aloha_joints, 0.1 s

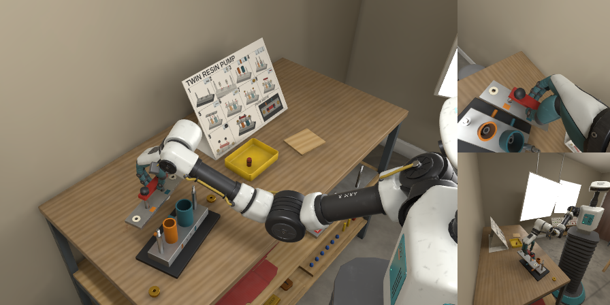R joints 48 6 72 -4 -82 12, 659 -302 187, 1 0 -100, 97 -26 1, 19, tips 15 29 124, 24 63 125, 6 63 125, -9 40 58, -21 41 53. Torso joints 383. Base. Camera 255 481 1061, 18 -73 -66, -97 -24 0
[0.843, 0.098, 1.254, -0.061, -1.436, 0.201, 0.20, 0.015, 0.029, 0.124, 0.024, 0.063, 0.125, 0.006, 0.063, 0.125, -0.009, 0.040, 0.058, -0.021, 0.041, 0.053, 0.383, 0.000, 0.000, 0.000]

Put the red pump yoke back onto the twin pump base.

[0.794, 0.077, 1.474, -0.087, -1.617, 0.202, 0.05, 0.017, 0.043, 0.120, 0.023, 0.057, 0.123, 0.006, 0.057, 0.122, -0.010, 0.041, 0.056, -0.021, 0.042, 0.051, 0.384, 0.000, 0.000, 0.000]
